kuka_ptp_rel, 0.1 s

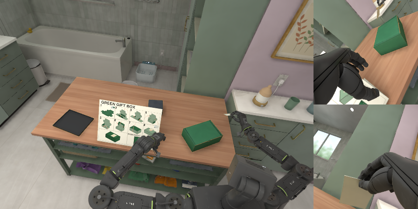R joints 76 74 -82 104 -36 -22 134, 640 -317 197, 81 32 -49, 54 -9 84, 0, tips 12 34 104, 20 42 105, 5 45 105, -9 36 47, -18 35 43. L joints 83 84 -68 130 94 -50 7, 444 218 172, 19 -17 -97, -72 64 -26, 51, tips 13 -7 104, 18 -71 105, 3 -71 106, -11 -72 103, -23 -74 92. Torso joints 610. Base. Camera -131 362 1074, 71 -12 -70, -9 -99 8

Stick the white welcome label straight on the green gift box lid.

R: PTP_REL {A1 0.03, A2 0.08, A3 -0.01, A4 0.12, A5 0.05, A6 -0.04, A7 -0.05}
L: PTP_REL {A1 0.02, A2 0.09, A3 0.03, A4 0.09, A5 0.03, A6 0.01, A7 0.01}
L: GRIP(51.1)
SET_base({forward -2.3, left -17.0, turn_left 0.00})
